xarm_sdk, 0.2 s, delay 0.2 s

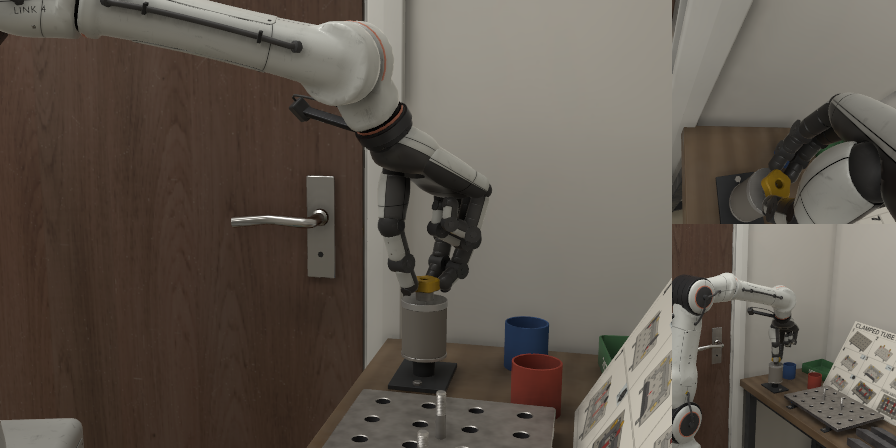R 631 75 132, 0 -1 -100, 85 52 0, 26, tips 21 43 176, 34 91 178, 9 89 178, -14 60 79, -31 60 73. Camera 457 -957 388, 6 98 -18, 100 -6 -1
arm.set_servo_cartesian([631.3, 75.2, 131.9, -179.7, 0.2, 121.3])
arm.set_gripper_position(162)
arm.move_thumb(21.2, 42.8, 175.9)
arm.move_index(33.9, 90.8, 178.0)
arm.move_middle(9.3, 89.5, 177.8)
arm.move_ring(-14.1, 60.2, 79.5)
arm.move_little(-31.2, 60.0, 72.6)

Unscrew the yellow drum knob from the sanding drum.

arm.set_servo_cartesian([631.5, 75.7, 132.9, -180.1, -0.2, 131.8])
arm.set_gripper_position(71)
arm.move_thumb(26.2, 84.3, 158.9)
arm.move_index(30.5, 67.8, 170.0)
arm.move_middle(8.1, 68.7, 168.5)
arm.move_ring(-14.3, 60.6, 79.0)
arm.move_little(-30.7, 60.0, 72.6)
